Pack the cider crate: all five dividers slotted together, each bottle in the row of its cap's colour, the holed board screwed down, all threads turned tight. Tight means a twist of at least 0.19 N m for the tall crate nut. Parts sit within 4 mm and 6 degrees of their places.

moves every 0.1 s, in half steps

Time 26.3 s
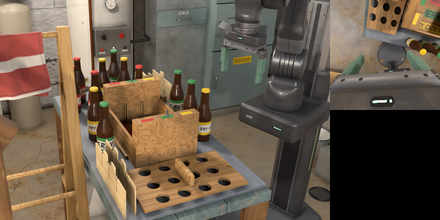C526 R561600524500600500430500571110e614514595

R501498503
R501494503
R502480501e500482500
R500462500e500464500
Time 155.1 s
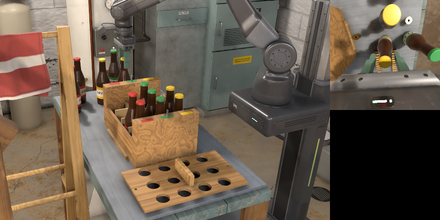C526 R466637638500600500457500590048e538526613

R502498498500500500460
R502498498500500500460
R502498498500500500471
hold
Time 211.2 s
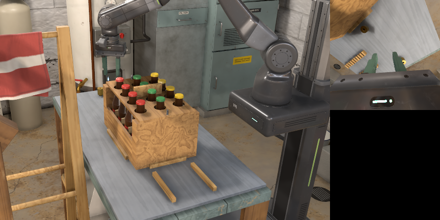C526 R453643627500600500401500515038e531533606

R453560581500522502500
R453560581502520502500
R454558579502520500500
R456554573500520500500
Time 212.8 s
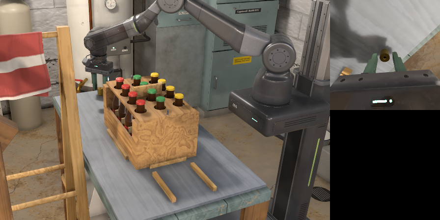C526 R438672651500600500407500537038e512564621

R502526498
R502512500
hold
hold
R502498498500500500462
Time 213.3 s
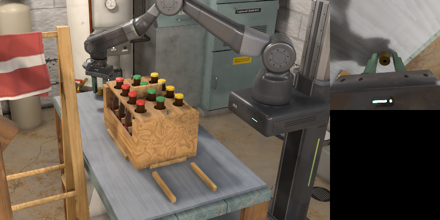C526 R438675652500600500407500537038e511566622

hold
hold
hold
R504494501
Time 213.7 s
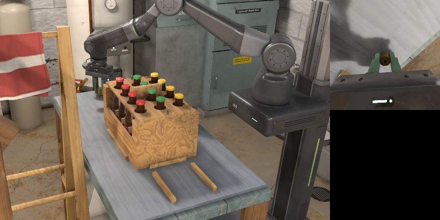C526 R438675651500600500407500537024e511566622

R504478499
R505456495500498500500
R510432485500490500500
R519418476500484500500
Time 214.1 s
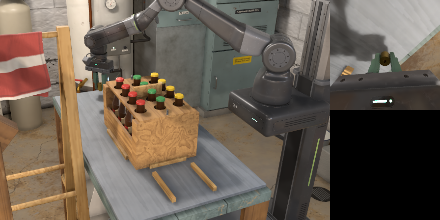C526 R439667650500600500406500534024e513561621

R529418461500476500500
R537428450500466500500
R540440443500462500500
R541446445500464500500
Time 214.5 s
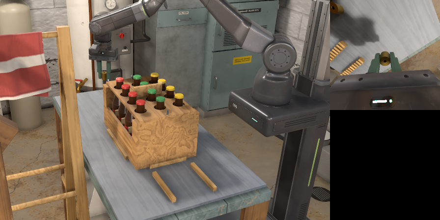C526 R445652641499600500401499512024e522545615

R541448445498464500500
R539448444498462500500
R540448443500462498500
R542448443500464498500
